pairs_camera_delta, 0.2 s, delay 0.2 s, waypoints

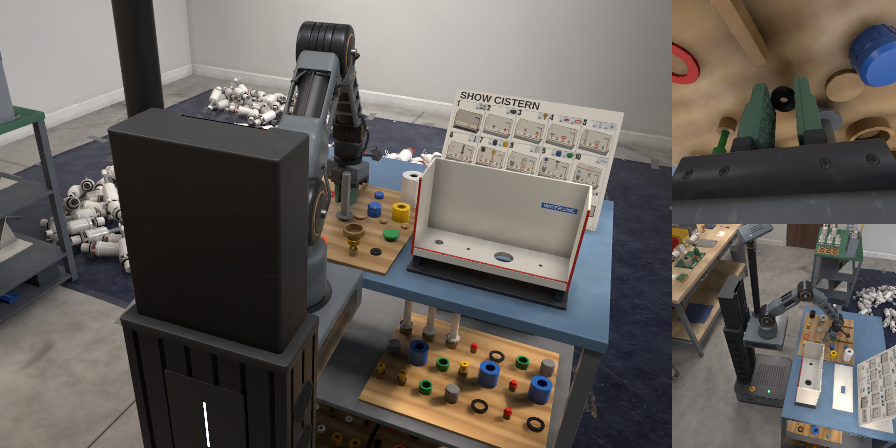R 26 -66 1488, -3 87 48, 79 32 -52, 21. Base. Camera 701, 3 -87 -48

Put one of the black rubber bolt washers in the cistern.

position x=+65 y=-39 z=-56 rotation rx=-0.5 ry=-0.2 rz=-0.2 grip=-9 | base forward=+0 left=+0 turn_left=+0.0
